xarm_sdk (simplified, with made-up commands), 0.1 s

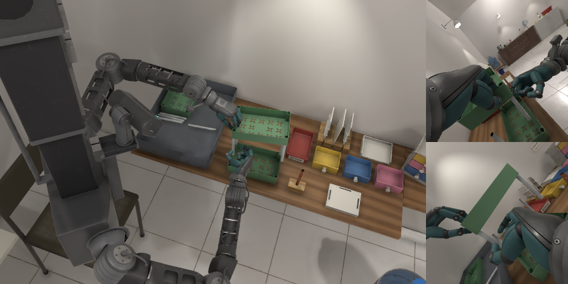R 600 107 186, -8 100 -6, 100 8 6, 16, tips 17 25 107, 18 68 108, 6 43 74, -10 40 66. L 605 159 256, 30 -26 -91, -64 65 -40, 0, tips 15 -42 123, 20 -54 125, 3 -52 125, -13 -49 121. Base. Camera 61 -747 1500, 28 55 -79, 92 -38 6
right.set_servo_cartesian([599.6, 106.9, 185.9, 136.5, -85.3, 138.0])
right.set_gripper_position(138)
right.move_thumb(17.3, 25.0, 106.7)
right.move_index(17.6, 68.0, 107.7)
right.move_middle(5.9, 43.4, 74.1)
right.move_ring(-10.1, 40.2, 66.2)
left.set_servo_cartesian([605.3, 159.2, 255.9, -156.3, 1.7, -134.8])
left.set_gripper_position(0)
left.move_thumb(14.8, -41.5, 123.4)
left.move_index(20.4, -54.3, 125.4)
left.move_middle(3.3, -51.5, 124.5)
left.move_ring(-12.7, -49.3, 120.7)
base.move(0.0, 0.0, 0.0)

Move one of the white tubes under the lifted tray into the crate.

right.set_servo_cartesian([600.3, 110.4, 185.9, 136.3, -85.3, 138.2])
right.set_gripper_position(140)
right.move_thumb(17.3, 24.8, 106.8)
right.move_index(17.6, 68.1, 107.7)
right.move_middle(5.9, 43.4, 74.2)
right.move_ring(-10.1, 40.2, 66.3)
left.set_servo_cartesian([605.4, 159.4, 256.5, -156.1, 1.8, -134.8])
left.move_thumb(13.1, -78.5, 101.4)
left.move_index(19.1, -27.3, 110.5)
left.move_middle(4.9, -41.6, 119.3)
left.move_ring(-11.5, -44.0, 117.8)
base.move(0.0, -0.1, 0.0)
